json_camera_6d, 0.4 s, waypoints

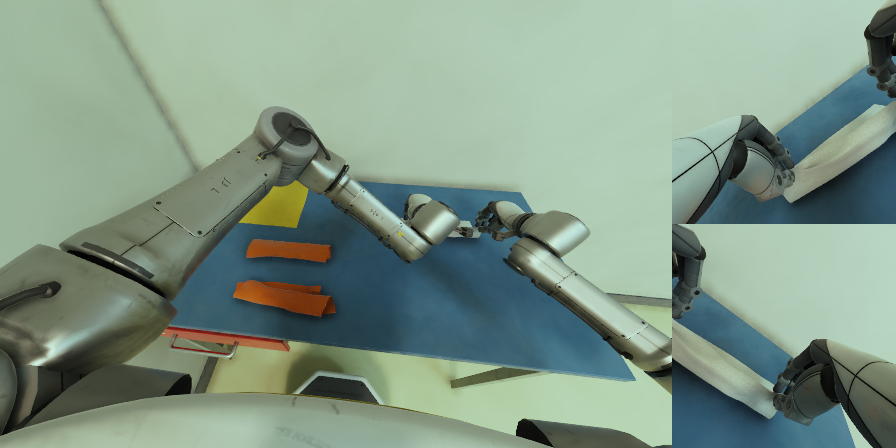R 449 10 689, 3 44 90, 10 -90 43, 0, tips 18 46 132, 25 60 134, 6 61 134, -11 57 131. L 249 -10 704, 4 44 90, -13 89 -43, 1, tips 18 -46 132, 25 -62 135, 7 -63 135, -11 -58 132. Base. Head 6 50. Camera 737, 0 -64 -77
{"right": {"position": [0.449, 0.010, 0.689], "rotation": [-0.994, -0.079, 0.074, 0.103, -0.897, 0.430], "gripper": 0.000, "thumb": [0.018, 0.046, 0.132], "index": [0.025, 0.060, 0.134], "middle": [0.006, 0.061, 0.134], "ring": [-0.011, 0.057, 0.131]}, "left": {"position": [0.249, -0.010, 0.704], "rotation": [0.991, 0.098, -0.094, -0.129, 0.893, -0.432], "gripper": 0.001, "thumb": [0.018, -0.046, 0.132], "index": [0.025, -0.062, 0.135], "middle": [0.007, -0.063, 0.135], "ring": [-0.011, -0.058, 0.132]}, "base": [0.000, 0.000, 0.000], "head": [0.106, 0.874]}

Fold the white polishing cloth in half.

{"right": {"position": [0.447, 0.046, 0.687], "rotation": [-0.994, -0.079, 0.073, 0.103, -0.899, 0.426], "gripper": 0.000, "thumb": [0.018, 0.053, 0.129], "index": [0.024, 0.055, 0.132], "middle": [0.006, 0.059, 0.133], "ring": [-0.011, 0.058, 0.131]}, "left": {"position": [0.246, 0.027, 0.702], "rotation": [0.991, 0.098, -0.094, -0.129, 0.894, -0.430], "gripper": 0.000, "thumb": [0.018, -0.052, 0.130], "index": [0.024, -0.055, 0.133], "middle": [0.007, -0.059, 0.134], "ring": [-0.011, -0.058, 0.132]}, "base": [0.001, 0.000, 0.000], "head": [0.107, 0.874]}
